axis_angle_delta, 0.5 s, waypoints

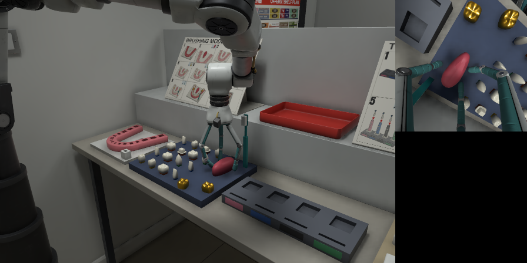R 391 -489 22, 0 0 -100, 33 94 0, 61, tips 0 -58 200, 23 13 199, -23 13 199. Base. Camera -445 -721 466, 88 32 -36, 33 -94 -3

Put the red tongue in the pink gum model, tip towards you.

position: 0.0 0.0 0.0; gripper: 4.3; thumb: 0.0 1.6 -0.1; index: -0.5 -0.3 0.2; middle: 0.5 -0.3 0.2
base: 0.0 0.0 0.0
